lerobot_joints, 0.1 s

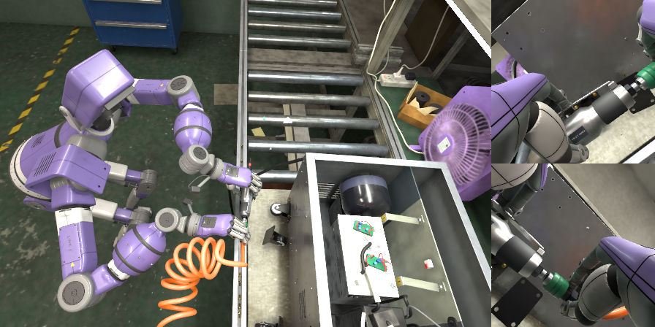R joints 72 70 -24 127 7 -57 60, 633 -328 874, 73 -19 -65, 66 0 75, 12, tips 15 32 124, 20 58 125, 4 59 126, -13 57 122. L joints 146 -7 -92 75 48 -80 80, 645 -182 869, 34 0 -94, -93 11 -34, 35, tips 15 -22 124, 21 -71 125, 4 -71 125, -13 -72 122. Torso joints 171. Camera 599 -615 1689, 4 56 -83, 100 0 5
{"right_j1.pos": 72.3, "right_j2.pos": 69.9, "right_j3.pos": -24.1, "right_j4.pos": 127.1, "right_j5.pos": 7.2, "right_j6.pos": -57.2, "right_j7.pos": 59.7, "right_grip.pos": 12, "right_thumb_x.pos": 15.1, "right_thumb_y.pos": 31.8, "right_thumb_z.pos": 124.0, "right_index_x.pos": 20.3, "right_index_y.pos": 57.8, "right_index_z.pos": 125.0, "right_middle_x.pos": 3.6, "right_middle_y.pos": 58.7, "right_middle_z.pos": 125.8, "right_ring_x.pos": -12.6, "right_ring_y.pos": 57.2, "right_ring_z.pos": 122.5, "left_j1.pos": 145.6, "left_j2.pos": -7.2, "left_j3.pos": -91.6, "left_j4.pos": 75.3, "left_j5.pos": 48.2, "left_j6.pos": -80.3, "left_j7.pos": 80.5, "left_grip.pos": 36, "left_thumb_x.pos": 15.2, "left_thumb_y.pos": -21.7, "left_thumb_z.pos": 124.1, "left_index_x.pos": 20.7, "left_index_y.pos": -71.1, "left_index_z.pos": 125.2, "left_middle_x.pos": 4.0, "left_middle_y.pos": -71.3, "left_middle_z.pos": 125.3, "left_ring_x.pos": -12.8, "left_ring_y.pos": -71.9, "left_ring_z.pos": 121.8, "t1.pos": 170.8}

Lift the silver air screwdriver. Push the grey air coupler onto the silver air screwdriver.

{"right_j1.pos": 72.8, "right_j2.pos": 69.0, "right_j3.pos": -24.3, "right_j4.pos": 127.5, "right_j5.pos": 6.8, "right_j6.pos": -58.2, "right_j7.pos": 59.3, "right_grip.pos": 0, "right_thumb_x.pos": 16.7, "right_thumb_y.pos": 50.5, "right_thumb_z.pos": 117.9, "right_index_x.pos": 20.0, "right_index_y.pos": 48.4, "right_index_z.pos": 121.6, "right_middle_x.pos": 4.1, "right_middle_y.pos": 53.1, "right_middle_z.pos": 123.4, "right_ring_x.pos": -12.7, "right_ring_y.pos": 54.2, "right_ring_z.pos": 121.6, "left_j1.pos": 145.8, "left_j2.pos": -7.1, "left_j3.pos": -91.4, "left_j4.pos": 75.4, "left_j5.pos": 48.3, "left_j6.pos": -80.5, "left_j7.pos": 80.4, "left_grip.pos": 20, "left_thumb_x.pos": 16.1, "left_thumb_y.pos": -58.1, "left_thumb_z.pos": 110.3, "left_index_x.pos": 19.9, "left_index_y.pos": -49.3, "left_index_z.pos": 119.0, "left_middle_x.pos": 3.9, "left_middle_y.pos": -59.7, "left_middle_z.pos": 121.9, "left_ring_x.pos": -12.4, "left_ring_y.pos": -66.2, "left_ring_z.pos": 120.6, "t1.pos": 171.0}
